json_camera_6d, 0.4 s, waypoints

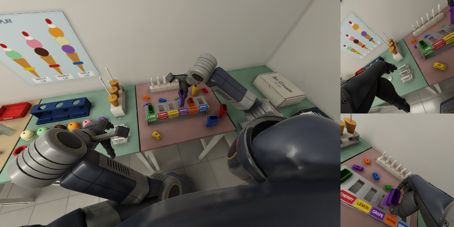R 65 -110 592, 0 58 81, -22 -79 57, 28, tips 15 17 124, 15 74 126, 6 45 62, -10 43 56, -22 41 51. L -216 97 417, 0 58 82, 36 76 -54, 96, tips 15 12 123, 21 -106 124, 4 -106 125, -13 -107 122, -28 -104 102. Base. Camera 1421, 0 -57 -82
{"right": {"position": [0.065, -0.110, 0.592], "rotation": [-0.975, 0.184, -0.128, -0.224, -0.793, 0.567], "gripper": 0.028, "thumb": [0.015, 0.017, 0.124], "index": [0.015, 0.074, 0.126], "middle": [0.006, 0.045, 0.062], "ring": [-0.010, 0.043, 0.056], "little": [-0.022, 0.041, 0.051]}, "left": {"position": [-0.216, 0.097, 0.417], "rotation": [0.934, -0.292, 0.207, 0.357, 0.763, -0.539], "gripper": 0.096, "thumb": [0.015, 0.012, 0.123], "index": [0.021, -0.106, 0.124], "middle": [0.004, -0.106, 0.125], "ring": [-0.013, -0.107, 0.122], "little": [-0.028, -0.104, 0.102]}, "base": [0.000, 0.000, 0.000]}

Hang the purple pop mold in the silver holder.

{"right": {"position": [0.065, -0.094, 0.614], "rotation": [-0.975, 0.183, -0.128, -0.223, -0.793, 0.566], "gripper": 0.012, "thumb": [0.016, 0.033, 0.121], "index": [0.017, 0.057, 0.122], "middle": [0.007, 0.045, 0.063], "ring": [-0.010, 0.043, 0.055], "little": [-0.021, 0.041, 0.051]}, "left": {"position": [-0.216, 0.097, 0.416], "rotation": [0.934, -0.292, 0.207, 0.357, 0.763, -0.539], "gripper": 0.096, "thumb": [0.015, 0.012, 0.123], "index": [0.021, -0.106, 0.124], "middle": [0.004, -0.106, 0.125], "ring": [-0.013, -0.107, 0.122], "little": [-0.028, -0.104, 0.102]}, "base": [0.000, 0.000, 0.000]}
